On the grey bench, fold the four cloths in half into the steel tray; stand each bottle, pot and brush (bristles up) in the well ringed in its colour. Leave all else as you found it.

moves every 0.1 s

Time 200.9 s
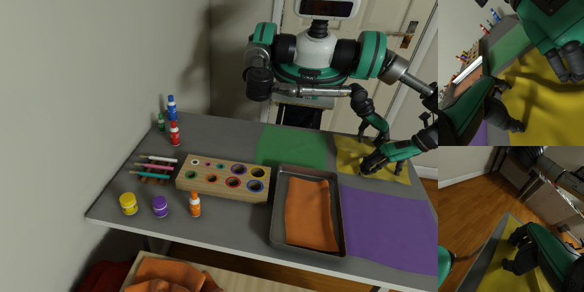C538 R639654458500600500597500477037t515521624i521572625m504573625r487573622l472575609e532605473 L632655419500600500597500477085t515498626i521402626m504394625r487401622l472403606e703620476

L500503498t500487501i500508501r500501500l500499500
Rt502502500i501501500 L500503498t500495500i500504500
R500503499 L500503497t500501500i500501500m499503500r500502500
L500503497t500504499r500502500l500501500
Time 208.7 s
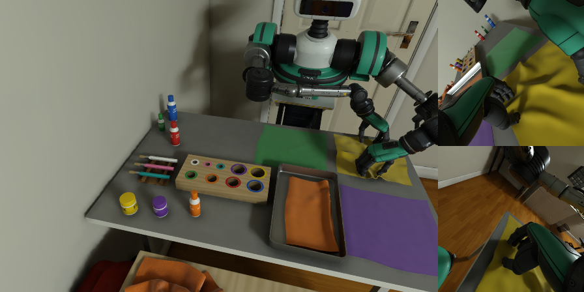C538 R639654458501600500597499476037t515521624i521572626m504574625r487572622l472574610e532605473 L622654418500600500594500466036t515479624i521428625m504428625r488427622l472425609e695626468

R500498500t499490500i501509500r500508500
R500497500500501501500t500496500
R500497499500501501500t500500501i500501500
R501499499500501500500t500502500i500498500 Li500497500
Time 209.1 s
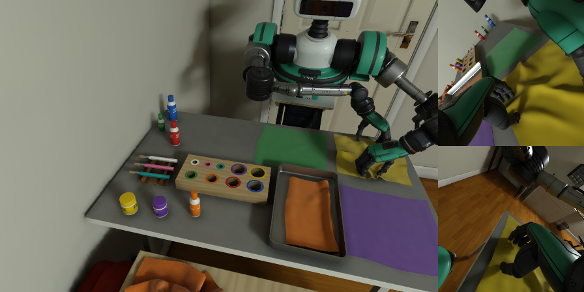C538 R639653458500600500597500474052t515513624i521581626m504579625r487579622l472581610e532604473 L622654418500600500594500466036t515479624i521428625m504428625r488427622l472425609e695626468

hold
R500502500
hold
hold
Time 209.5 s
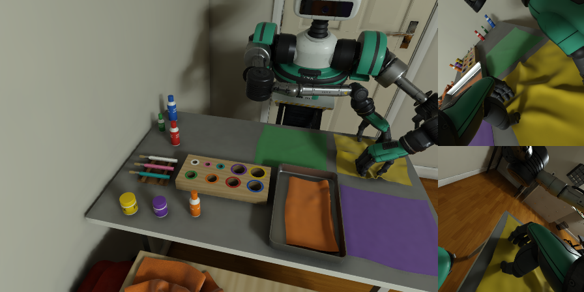C538 R639653458500600500596500474049t515515624i521579626m504579625r487579622l472581610e532604473 L622654418500600500594500466037t515479624i521427625m504428625r488427622l472425609e695626468

hold
R500501500
R500502500 L500503500m500498501
R500503500
R500504500 Li500498501
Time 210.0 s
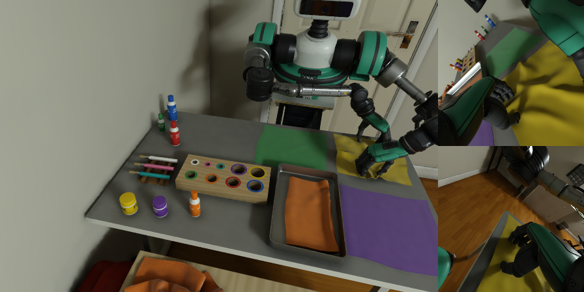C538 R639654458500600500596500474049t515515624i521579626m504579625r487579622l472581610e532605473 L622654418500600500594500466037t515479624i521427625m504428625r488427622l472425609e695626469

R499505500
hold
R499504500i500501500
hold
L500503500
hold
Ri499500500 Li501498500
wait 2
R499503499t501505500i500495500m500495500r500494500l500496500 Lt500495500i500505500m500505500r500505500l500505500
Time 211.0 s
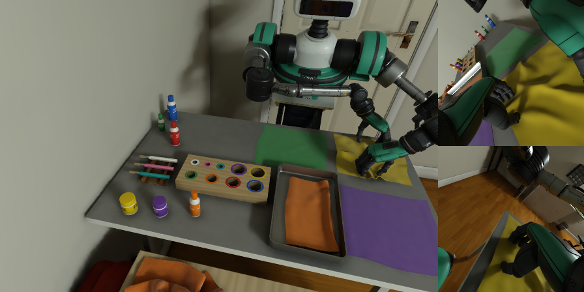C538 R639654458501600500597499474049t514515624i521579625m504579625r487579622l472581610e532605473 L622654418500600500594500466037t515479624i521427625m504428625r488427622l472425609e695626468

Rt501511500i500489500m500489500r500489500l500491500
Rt501508500i500491500m500492500r500492500l500494500 Li500505500m500505500r500505500l500505500
Rt501516498i500492499m500498500l500496500 Lt500496500i500506500m500506500r500504500l500504500
Rt503532491i500485496m500495498r500498500l500496500
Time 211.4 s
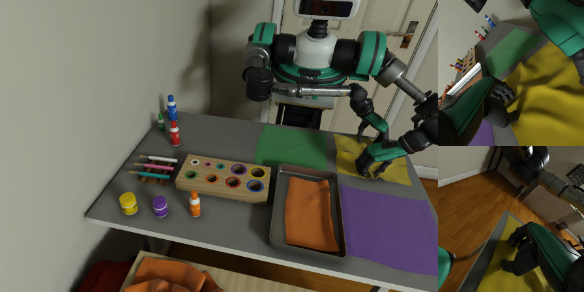C538 R639654458500600500596500474037t515519624i521572625m504570625r487570622l472574610e532605473 L622654418500600500594500466028t515474624i521431626m504432626r488433622l472431609e694626468

Rt504542484i500479494m500491497r500497500 Lt501493499i500506499m500503499r500505500l500505500
Rt504534485i499482494m500490497r500495500l500495500 Lt502478493i499515495m500506497r500505500l500505500
R501502500t502516493i499488496m500492498r500494500l500494500 Lt503468487i499522493m500509497r500505500l500505500
Rt501508498i500490498m500496500r500494500l500494500 Lt502478491i499517495m500507498
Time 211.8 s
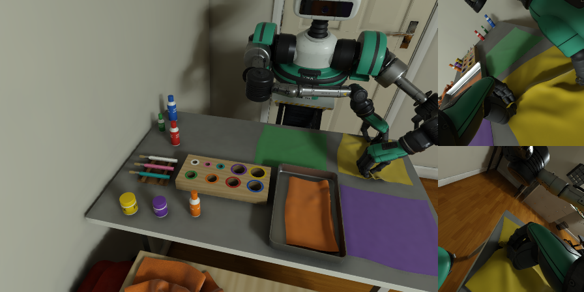C538 R639654457500600500596500474000t517548617i520561623m504560622r487565622l472568610e532605473 L622655418500600500594500466000t517455619i520442623m504439623r488439622l472437609e695626469

R500503501t500501501i500493499m500499501r500495500l500495500 Lt501493498i500507499m500503500r500502500l500502500
Rt500496503i500494500m500500502r500496500l500495500 Lt500499500i500505499r500503500l500503500
Rt499494504i500496500r500497500 L501502499t500502502i500503500m500500501r500503500l500503500
Rt499492504i500497500m500501501r500497500l500497500 L501503500t499504502r500503500l500503500
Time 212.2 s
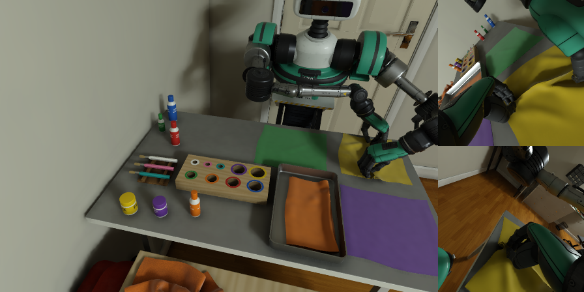C538 R639654457501600500596499474001t516544620i520561625m504560624r487559622l472561610e532605473 L622655418500600500594500466000t516456620i521442624m504441624r488442622l472440609e695626468

R499504501500500501500m500500501r500497500l500497499 Lt499505502i500502500r500502500l500502500
R499504501t500495502 Lt499505502m500500501r500502500l500502500
Rt500496501i501499500 Lt500505502i501500501
Rt500496501r500499500 Lm500499501
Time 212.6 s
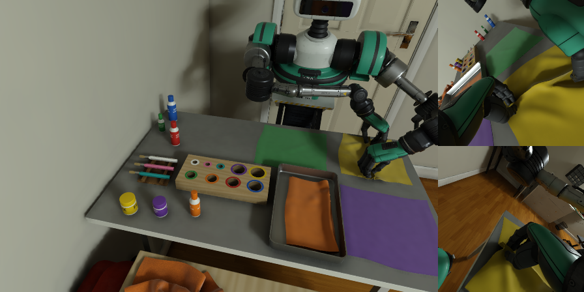C538 R639654457501600499596499473007t515538623i521560625m504560625r487557622l472558609e532605473 L622655418500600500594500466005t515462623i521443625m504442624r488445622l472443609e695626469

Lr500501500l501501500
Rt500497501 L501503500m500500501r500502500l500502500
Rt500497501m500501500 Lt500501500
Ri500500501 L501503500l500501500
R499503501
Rt500496501
Rt500498501l500499500
Lt500501500
Rr500499500
Rm500499501
L501500500500500500500t500502501i500498501m500498501r500498500l500498500
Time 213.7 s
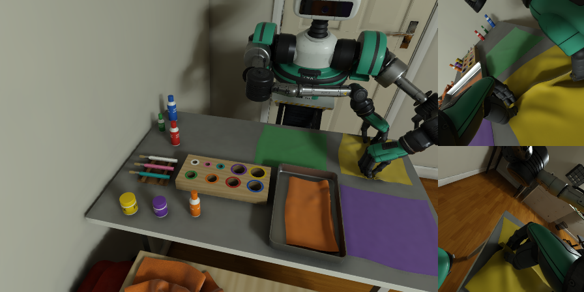C538 R639654457501600499596499473010t515536624i521560625m504561625r487555622l472557609e532605473 L622654418500600500594500466007t515465624i521443625m504442625r488447622l472445609e694626468

Ri500499500m500499500 L501501500t500509501i500490501m500491501r500490501l499491501
Rt500499500r500499500l501499500 L501501500t500517501i500482501m500483501r500479501l500484501
Rm500499500 L501500501t500517500i500481500m500483500r500483500l500481500
L500499501t500515500i500482500m500484500l500487500
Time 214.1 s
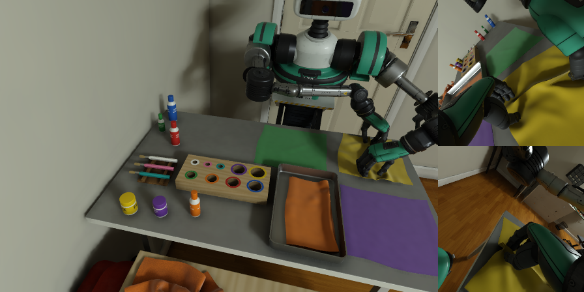C538 R639654457501600500596499473010t515535624i520560625m504560625r487554622l473556609e532605473 L623654418500600500594500466040t515481625i521426626m504427625r488428622l472427610e695626469

L500498500i500487499m500488499r500492499l501490499
L500497500501500501500t500502500i500494500m500491500
L500496500i500501500m500499500
L501497500i500504501m500503501
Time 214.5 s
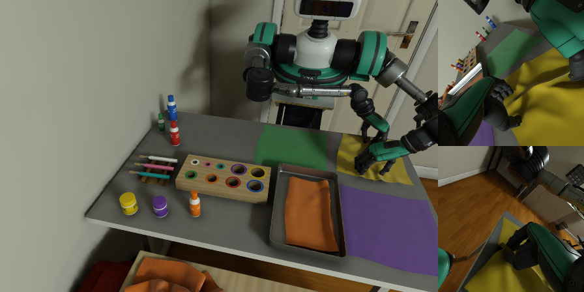C538 R639654457501600499596499473010t515535624i520560625m504560625r487554622l473556609e532605473 L623653418499600501594501466052t515485625i521419625m504418625r488421622l473420609e695626469

L501497500i500504500m500504500
L502499500m500503500
L502500500
L502501500
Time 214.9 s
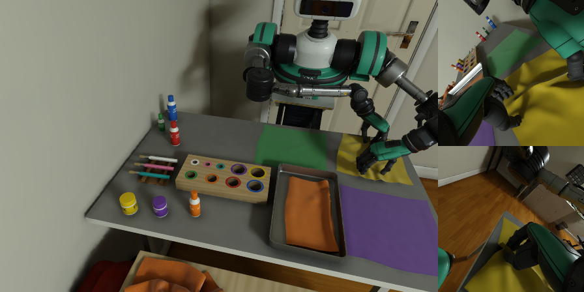C538 R639654457501600499596499473010t515535624i520560625m504560625r487554622l473556609e532605473 L623653418499600501594501466048t515485625i521422625m504422625r488421622l473419609e695625469

L501502500
L500503500
hold
L500501500
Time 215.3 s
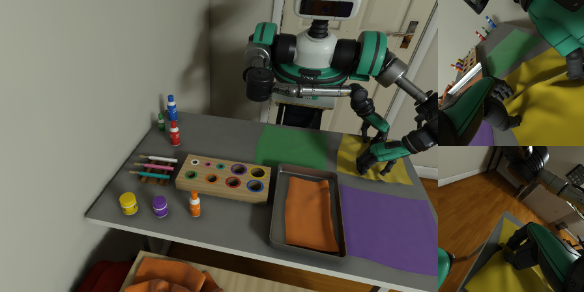C538 R639654457501600499596499473010t515535624i520560625m504560625r487554622l473556609e532605473 L624654418499600501594501466048t515485625i521422625m504422625r488421622l473419609e695625469

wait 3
L500501500
L500502500
L500503500
L500503500
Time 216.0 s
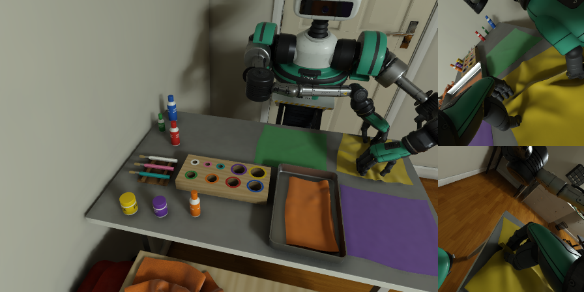C538 R639654457501600499596499473010t515535624i520560625m504560625r487554622l473556609e532605473 L624654418499600501594501466048t515485625i521422625m504422625r488421622l473419609e695626469

L500504500
Lt500499500
hold
L500503500
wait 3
Lm500500501
Lt500498500i500499501
hold
Li500499500
Lt500494500i500505500m500505500r500506500l500505500
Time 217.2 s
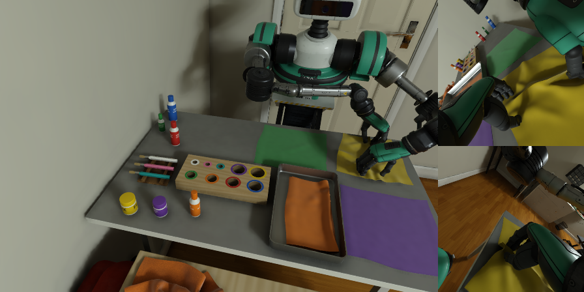C538 R639654457501600499596499473010t515535624i520560625m504560625r487554622l473556609e532605473 L624654418499600500594501466048t515485625i521422626m504422625r488421622l473420609e695626469

Lt500489500i500506500m500511500r500511500l500510500
Lt500488500l500510500
Lt500495499i500507499m500500499l500504500
R499504500 Li500503499m500502499r500503500l500503500
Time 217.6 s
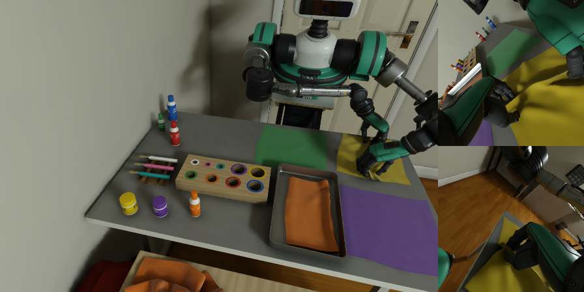C538 R639654458501600499596499473010t515535624i520560626m504560625r487554622l473556609e532605473 L623654418498600500594502466033t515475624i521430625m504425625r488432622l473429609e695626469

L502503499t501485496i500509498m500507498r500503500l500503500
Lt503471491i499516496m500512498
Lt504463484i499520493m500515496
L500503500t503474488i500515495m500511497r500502500l500503500
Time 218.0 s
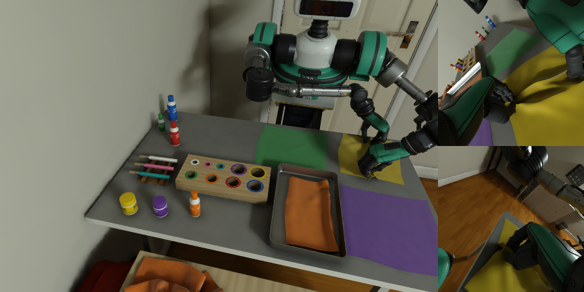C538 R639654457501600500596499474010t515535624i520560625m504559625r487554622l473556609e532605473 L624655418499600501594501466001t517454618i520440623m504437623r488435622l473432609e695626469

L500502500t501488495i500511497m500505499r500504500l500504500
Lt500496499i500507499m500502501r500504500l500504500
L500503500t500501501i500505499m500501501r500504500l500504500
Lt499504502i500504500r500504500l500504500
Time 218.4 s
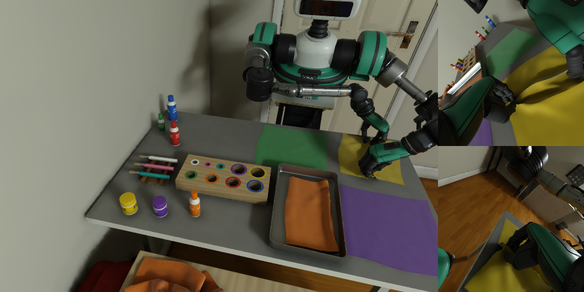C538 R639654457501600499596499474010t515535624i520560625m504559625r487554622l473556609e532605473 L623655418499600501594501466001t517455619i521440624m504438624r488440622l473438609e695626469

Lt499506503i500502500m500500501
Lt499507503i500501501m500499501
Lt499506503i500500501r500501500l500501500
Lt499505502m500499501r500501500l500501500
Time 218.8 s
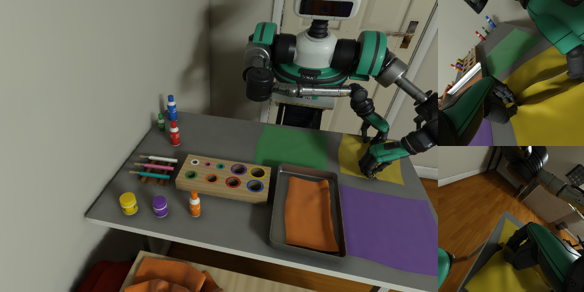C538 R639654457501600499596499473010t515535624i520560625m504559625r487554622l473556609e532605473 L623655418499600501594501466006t516461623i521441625m504438624r488442622l473440609e695626469

Lr500502500l500502500
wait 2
Lt500502500
Lt500502501
R499503500
R499501500 L501502500
R499499500 L501501500r500501500l500501500
Lm500500501
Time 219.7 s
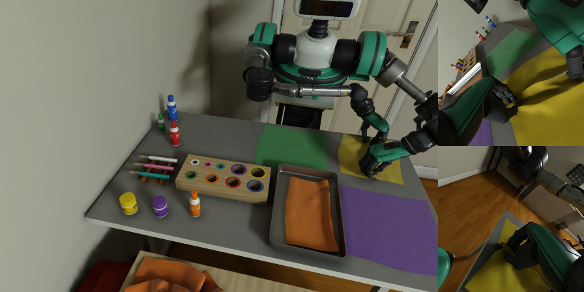C538 R639654457500600500596500474010t515535624i521560626m504559625r487554622l473556609e532605473 L623655418499600501594501466009t515464624i521441625m504438625r488444622l472442609e695626469

L501501500
Rt500498501i500501500m500501500r500505500l499503501
Rt500492501i500507500m500507500r501508499l500511501 Lm500501500
Rt500498500i500502500m500502500r500503500l500506501 Lt500499500i500501500r500501500l500501500
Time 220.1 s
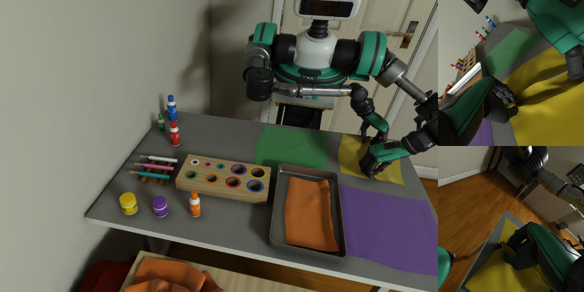C538 R639654458500600500596500474018t515531625i521563626m504563625r488560621l472563610e532605473 L623654418499600501594501466010t515465624i521441625m504438625r488445622l472443609e695626469

Rt500507500i500494500m500495500r500495500l500494500 Lt501489496i500506498m500504498
Rt500507500i500494500m500495500r500496500l500493499 Lt503476490i499513495m500508497
Rt500506500i500493500m500494500r500494500l500493499 Lt505466482i499519492m501511496
Rt500506500i500494500m500495500r500495500l501494500 Lt505468482i499520491
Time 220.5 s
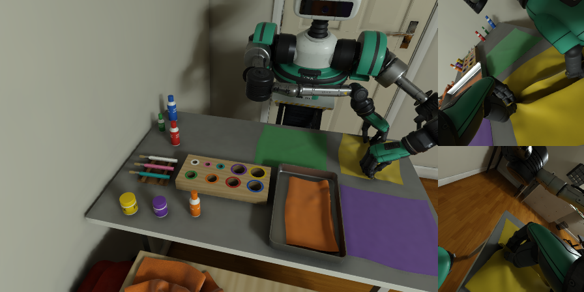C538 R639653457500600500596500474005t515537625i521557626m504557626r487554622l472556609e532605473 L624655418499600501594501466000t516457622i522443625m504443624r488446622l472444609e695626469

Rt500506500i500493500m500495500r500495500l500495500
Rt500507500i500492499m500494500r500494500l500495500 Lt503470482i496520491m500509496r500501500l500501500
Rt500508499i500491498m500494500l500497500 Lt503470483i493519492r500502500l500502500
Rt500504498i500495498m500493499 Lm500510496
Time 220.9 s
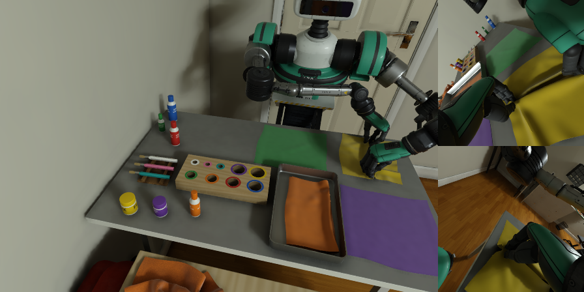C538 R639653458500600500596500474000t515537627i521553626m504552627r487547622l472550610e532604473 L624654418499600501594501466000t512456621i518443625m504442625r488447622l472445609e695626469

Rt501517494i499490496m501495497 Li499521490
Rt503533487i498483493m501492495 Li502522490m501511495r500501500l500501500
Rt506547476i497477489m501488493 Lt508470483
Rt506548475i497476488m501488493 Lm500512495r500501500
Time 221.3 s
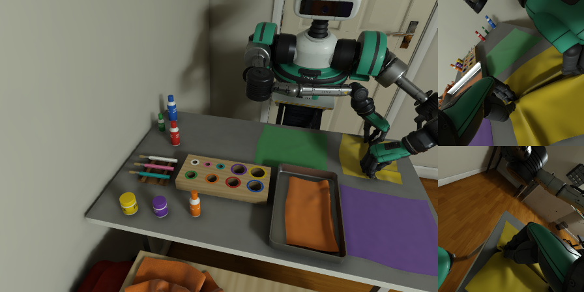C538 R639653457500600500596500474000t516539626i522551626m502547624r487547622l472549610e532604473 L624654418499600501594501466000t514455621i524444625m505441625r487448622l472446609e695626469

R500502501
Rt505547475
Rt505546475m501491495
hold
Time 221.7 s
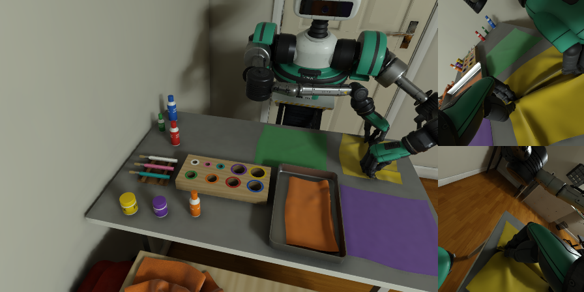C538 R639653458500600500596500474000t515540626i521552626m503548625r487547622l472549610e532604473 L624654418499600501594501466000t514455621i524444625m504441625r487448622l472446609e695626469

hold
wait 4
R500501500 L499500499
R500500500 L499498499
R500498499 L499496500t506470483
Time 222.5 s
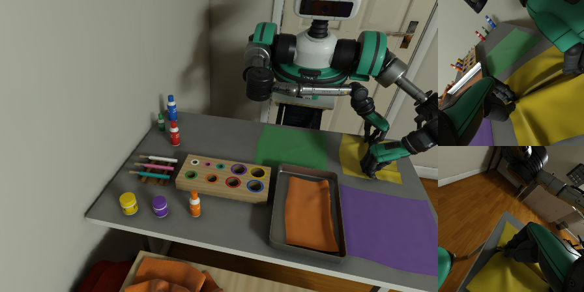C538 R639653458500600500596500474000t515540626i521552626m502548624r487547622l472549610e532604473 L624654418499600501594501466000t514455621i524445625m504441625r487448622l472446609e695626469

R501495499 L500493500r500501500
R501493500 L500491500l500501500
R501491500 L499490500
R500490500 L499490500t506470482m501513494
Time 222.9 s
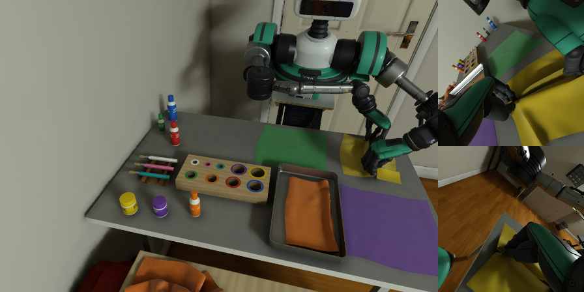C538 R639650457500600500596500474000t515541626i521553626m502548624r487547622l472549610e532603473 L623651418499600501594501466000t514454621i524444625m504441626r487449622l472447609e695625468

R500491500 L499490500500500499500
R500492500 L499491500
R500493500 L499492500
R500495500 L500494500
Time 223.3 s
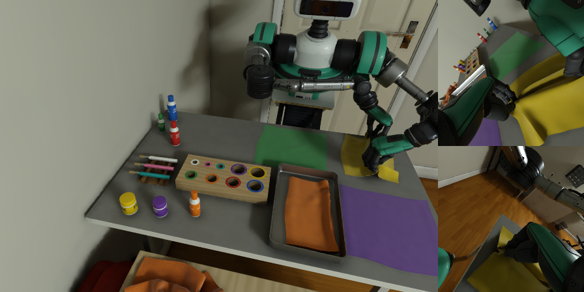C538 R639647457500600500596500474000t515541626i521553626m502548624r487547622l472549610e532602473 L623647418500600501594500466000t514454621i524445625m505441626r487449622l472447609e694624467

R500497501 L500495500
R500498501
hold
hold
R500500500
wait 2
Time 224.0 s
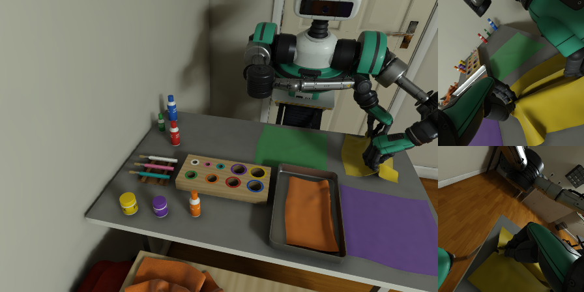C538 R639646457500600500596500474000t515541626i521553626m502548624r487547622l472549610e532602473 L623646418500600501594500466000t514454621i524445625m505441626r487449622l472447609e694624467

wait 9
R500497500500501500500 L500497500
R501493501500502500500 L500493500499500500500
R501489501500503500500 L499489499499501500500
R501485501500503499500e500490499 L499486499
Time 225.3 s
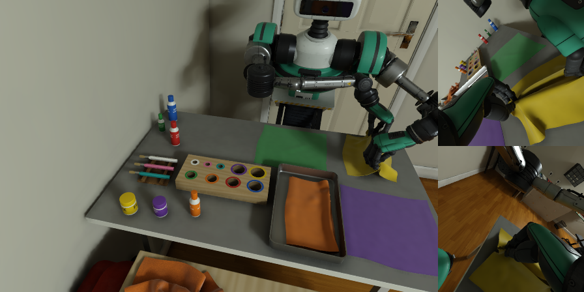C538 R640644457500600500596500471000t515541626i521553626m502548624r487547622l472549610e532600473 L623644417500600500594500466000t514454621i524445625m505441626r487449622l472447609e694623466

R500481501501504499500e499481499 L499482499500502500500
R500479501501504500500e500473500 L500478499
R500477502500503500500e501469501 L500477499
R500477502500502500500e501471502 L500477500500501501500
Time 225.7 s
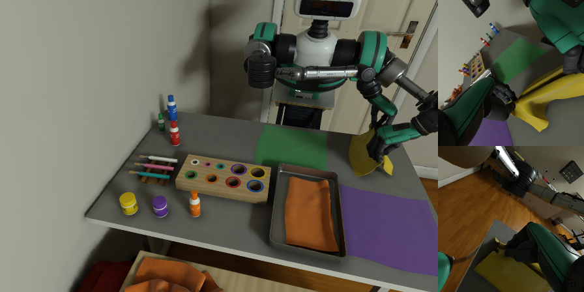C538 R640635458500600500594500467000t515541626i521553626m502548624r487547622l472549610e532591473 L623636417500600500593500464000t514454621i524444625m505441626r487449622l472447609e692621463

R500478501e500477502 L499477500
R500477500500501500500e501478503 L499477499
R500477501500501500500e502476504 L499478499
R500477501500502500500e501472506 L500477500
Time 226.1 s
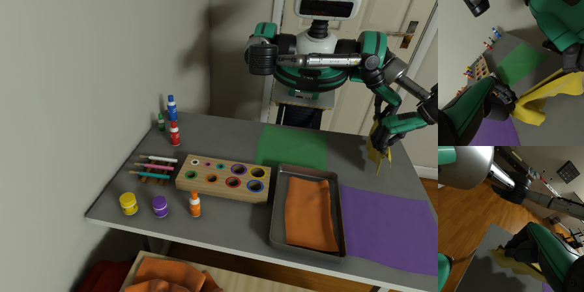C538 R640626458500600500594500465000t515541626i521553626m502548624r487547622l472549610e532581474 L623627417499600500593500463000t514454621i524444625m505441626r487449622l472447609e690619461

R500478501e501472507 L500477500e498488493
R500478501e502473508 L499477500e500484493
R500480501501501500500e502476508 L499480499e499486494
R500483500e502483506 L500483499
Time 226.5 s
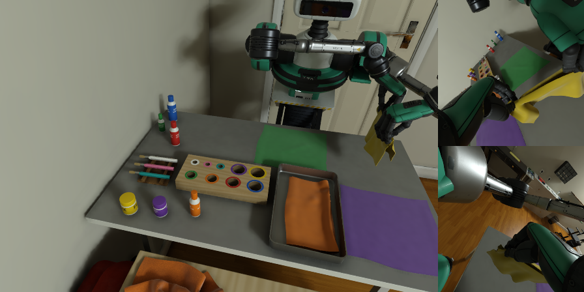C538 R640617458500600500593500463000t515541626i521553626m502548624r487547622l472549610e533570477 L623618417500600500593500463000t514454621i524444625m505441626r487449622l472447609e690613458

R500487501500501500500e501492503 L500487500
R500491501e501497501 L500491500e500493497
Le501494499
L500498499
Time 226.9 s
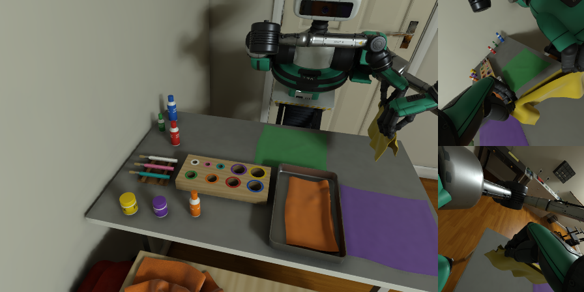C538 R640613458500600500593500463000t515541626i521553626m502548624r487547622l472549610e533567478 L623614417500600500593500463000t514454621i524444625m505441626r487449622l472447609e689611457

R501500501
hold
hold
hold
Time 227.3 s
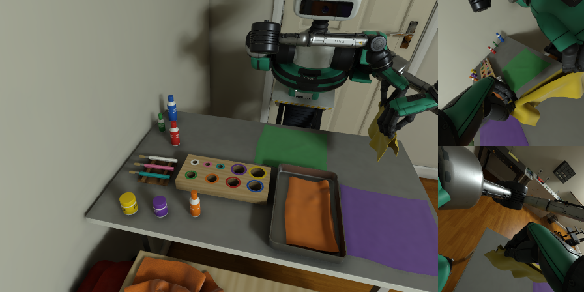C538 R640613458500600500593500463000t515541626i521553626m502548624r487547622l472549610e533567478 L623614417500600500593500463000t514454621i524444625m505441626r487449622l472447609e689611457

hold
hold
B502499500
B508498499
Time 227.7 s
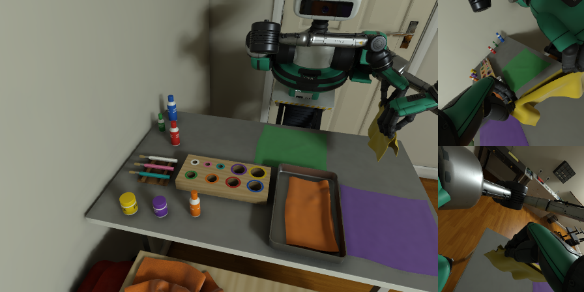C538 R640613458500600500593500463000t515541626i521553626m502548624r487547622l472549610e533567478 L623614417499600499593500463000t514454621i524444625m505441626r487449622l472447609e689611457

B515496498
B522494497
B528493496
B533492495
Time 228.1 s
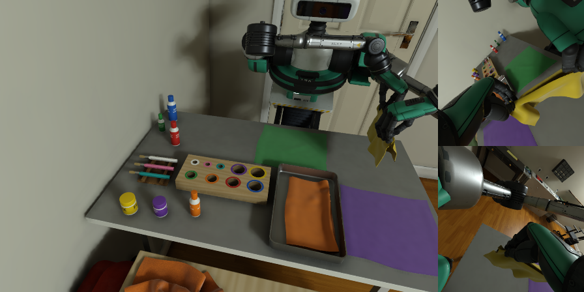C538 R635613450500600500592500462000t515541626i521553626m502548624r487547622l472549610e528567471 L617614409499600499593500462000t514454621i524444625m505441626r487449622l472447609e684611449

B536491495
B538490495
B538490495
B536490495
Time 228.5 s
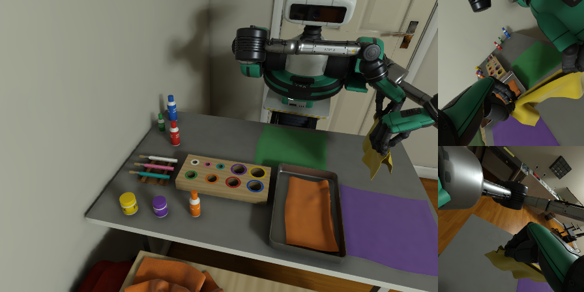C538 R626613438500600500592500461000t515541626i521553626m502548624r487547622l472549610e519567459 L609614397499600500592500461000t514454621i524444625m505441626r487449622l472447609e675611434

B532491496
B528493496
B522495497
B515496498
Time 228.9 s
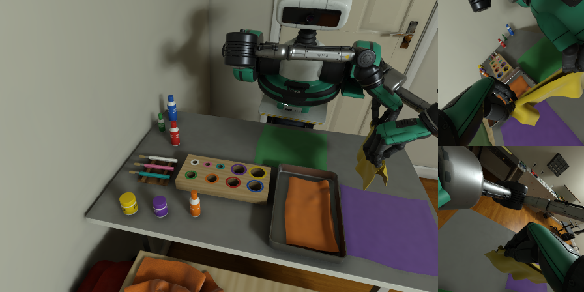C538 R617613426501600500591500460000t515541626i521553626m502548624r487547622l472549610e512567449 L599614385500600500592500460000t514454621i524444625m505441626r487449622l472447609e667611423

B507498499
hold
hold
hold
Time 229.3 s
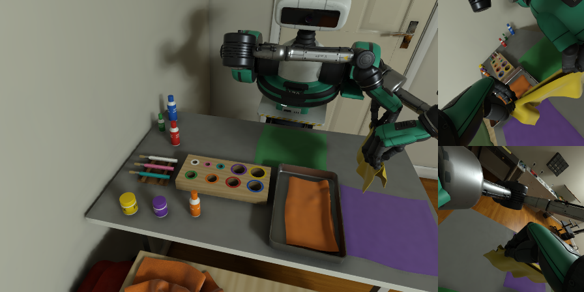C538 R616613424500600500591500459000t515541626i521553626m502548624r487547622l472549610e510567448 L598614384499600500592500460000t514454621i524444625m505441626r487449622l472447609e666611421

hold
hold
hold
hold
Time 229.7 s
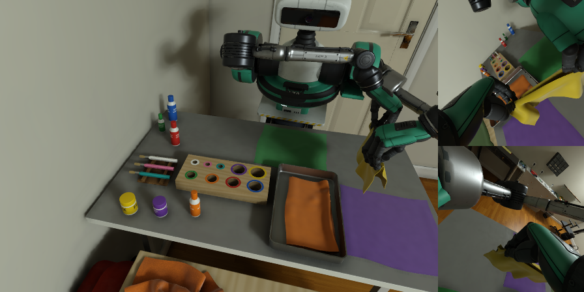C538 R616613424500600500591500459000t515541626i521553626m502548624r487547622l472549610e510567448 L598614383500600500592500460000t514454621i524444625m505441626r487449622l472447609e666611421

R500500501 L500499501
R500500500
R499500499 L500500499
R498500498 L499501496
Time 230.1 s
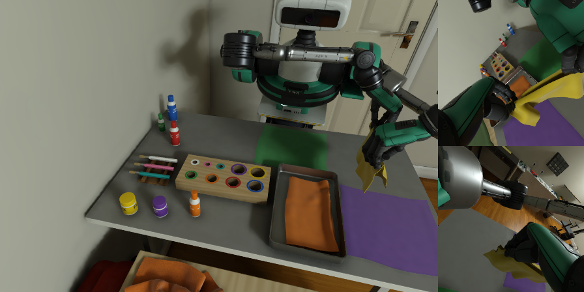C538 R616613424500600500591500459000t515541626i521553626m502548624r487547622l472549610e510567448 L598614384499600500592500460000t514454621i524445625m505441626r487449622l472447609e666611421

R496500495500499500500 L497501493500499500500
R494501491500498500500 L496501490500498500500
R491501488500497500500 L495501486500497500500
R489502485500496500500 L493501482500496500500
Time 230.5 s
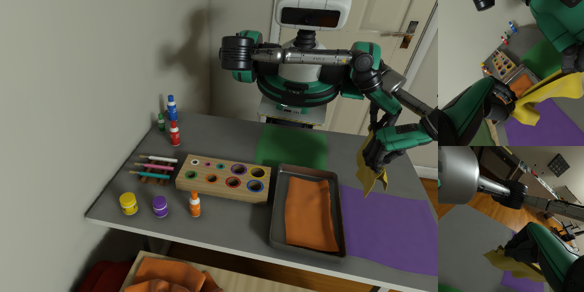C538 R614614421500600500592500462000t515541626i521553626m502548624r487547622l472549610e509569447 L597614380499600500593500462000t514454621i524445625m505441626r487449622l472447609e663611420

R487502483500496500500 L492502480500496500500
R486502482500496500500 L492502479500496500500
R486501482500496500500 L492502479500496500500
R487502482500496500500e496508498 L492501479499496500500
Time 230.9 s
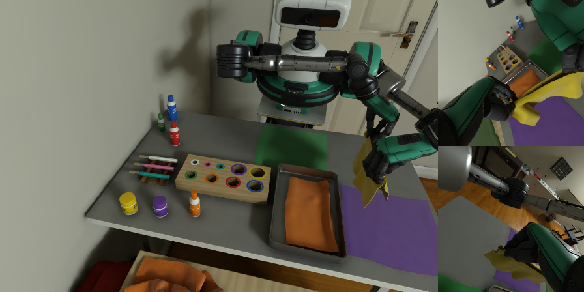C538 R608614413500600500594500467000t515541626i521553626m502548624r487547622l472549610e506574446 L593615371499600501595501468000t514454621i524445625m505441626r487449622l472447609e658610416

R487502482500496500500e495507499 L492502480499496500500
R486502482500496500500 L493501479499496500500
R486502482500496500500 L492502479500496500500
R486502482500496501500 L491502480500496500500
